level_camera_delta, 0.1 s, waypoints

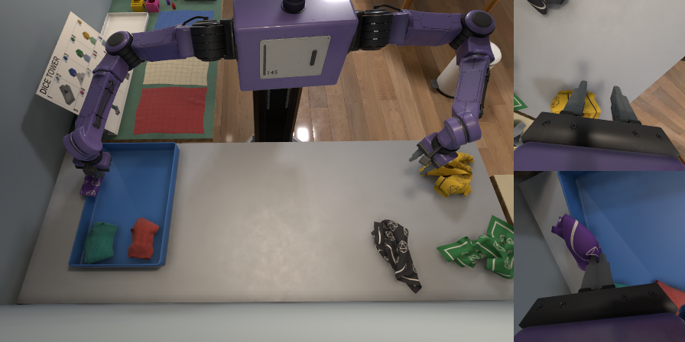R -557 855 390, -29 96 -1, 96 29 1, 3. L 536 825 401, 0 100 0, -45 0 89, 45. Base. Camera 1757, -1 91 42, 100 1 0

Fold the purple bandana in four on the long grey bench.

R520514501500500503499 L500500501500499500500 B500500500
